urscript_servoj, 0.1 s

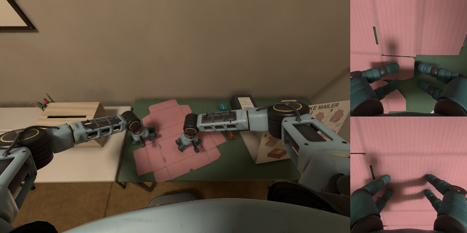R joints 63 33 -105 94 63 -64 -33, 398 -118 15, 0 0 -100, -23 97 0, 70, tips 19 -44 129, 19 42 129, -19 42 129, -19 -43 129. L joints 63 30 -103 80 72 -54 -20, 463 110 10, 3 -13 -99, -23 96 -14, 30, tips 19 23 109, 19 -23 109, -19 -23 109, -19 23 109. Torso joints 793. Base. Head -8 55. Camera 124 -10 702, 57 -8 -82, -14 -99 0
servoj([1.0993, 0.5735, -1.8356, 1.6376, 1.0936, -1.1093, -0.5721]) # right
rq_move(96) # right
set_thumb([0.019, -0.044, 0.129]) # right
set_index([0.019, 0.042, 0.129]) # right
set_middle([-0.019, 0.042, 0.129]) # right
set_ring([-0.019, -0.043, 0.129]) # right
servoj([1.1045, 0.5177, -1.7913, 1.3893, 1.2625, -0.9433, -0.3571]) # left
rq_move(187) # left
set_thumb([0.019, 0.023, 0.109]) # left
set_index([0.019, -0.023, 0.109]) # left
set_middle([-0.019, -0.023, 0.109]) # left
set_ring([-0.019, 0.023, 0.109]) # left
set_torso([0.793])
set_base([0.000, 0.000, 0.0000])
set_head([-0.1370, 0.9605])

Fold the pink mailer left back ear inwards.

servoj([1.0825, 0.5596, -1.8392, 1.6009, 1.0927, -1.0920, -0.5863]) # right
rq_move(94) # right
set_index([0.019, 0.043, 0.130]) # right
set_middle([-0.019, 0.043, 0.130]) # right
set_ring([-0.019, -0.043, 0.130]) # right
servoj([1.0798, 0.4854, -1.7906, 1.3298, 1.2654, -0.9234, -0.3790]) # left
set_index([0.019, -0.024, 0.109]) # left
set_middle([-0.019, -0.022, 0.109]) # left
set_ring([-0.019, 0.022, 0.109]) # left
set_base([0.000, 0.000, 0.0001])
set_head([-0.1359, 0.9604])
